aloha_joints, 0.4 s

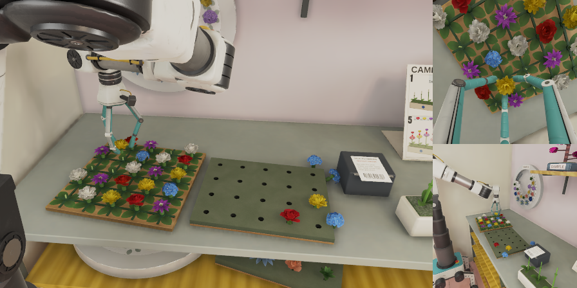R joints 61 13 -83 79 62 -85 -51, 593 25 68, 0 0 -100, -44 90 0, 40, tips 0 -27 200, 23 13 199, -23 13 199. Torso joints 460. Base. Camera -250 -329 604, 85 7 -52, 9 -100 1
[1.066, 0.221, -1.442, 1.374, 1.082, -1.485, -0.884, 0.23, 0.000, -0.027, 0.200, 0.023, 0.013, 0.199, -0.023, 0.013, 0.199, 0.460, 0.000, 0.000, 0.000]

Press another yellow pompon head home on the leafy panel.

[1.042, 0.208, -1.455, 1.336, 1.060, -1.448, -0.898, 0.23, 0.000, -0.027, 0.200, 0.023, 0.013, 0.199, -0.023, 0.013, 0.199, 0.460, 0.000, 0.000, 0.000]
